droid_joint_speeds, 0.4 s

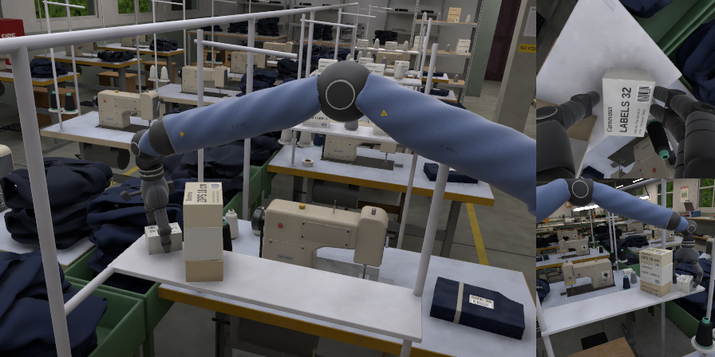R joints -58 135 -19 48 -21 67 -151, 702 -1013 36, -11 1 -99, -10 -99 0, 78, tips 0 -51 177, 15 49 178, -15 49 178. Torso joints 735. Camera 996 72 670, -45 -81 -38, -88 47 5

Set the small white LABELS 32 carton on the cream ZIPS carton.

[0.02, 0.03, -0.11, 0.07, 0.00, 0.06, -0.02, 0.49, 0.000, 0.000, 0.000, 0.000, 0.000, 0.000, 0.000, 0.000, 0.000, 0.000]
